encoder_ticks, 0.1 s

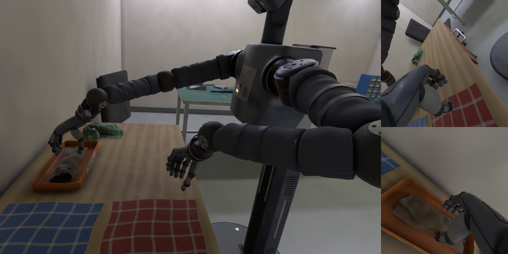R joints 72 4 -79 45 43 -57 48, 734 -22 863, 0 -1 -100, 100 5 0, 57, tips 15 10 124, 21 83 125, 4 82 126, -12 83 121, -28 85 109. L joints 59 80 -87 136 76 -36 -38, 351 197 883, 26 0 -97, -7 100 -1, 44, tips 15 -17 124, 21 -76 125, 4 -76 125, -13 -76 122, -28 -79 109. Torso joints 699. Base. Camera 460 771 1279, -19 -91 -36, -98 17 9
2865,2089,1144,2563,2541,1404,2592,57,15,10,124,21,83,125,4,82,126,-12,83,121,-28,85,109,2724,2957,1057,3593,2907,1643,1621,44,15,-17,124,21,-76,125,4,-76,125,-13,-76,122,-28,-79,109,699,0,0,2048

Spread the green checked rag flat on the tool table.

2875,2102,1153,2591,2545,1385,2595,57,15,10,124,21,83,125,4,83,125,-12,83,121,-28,85,109,2724,2957,1057,3593,2907,1643,1621,44,15,-18,124,21,-76,125,4,-77,125,-13,-76,122,-28,-78,109,699,0,0,2048
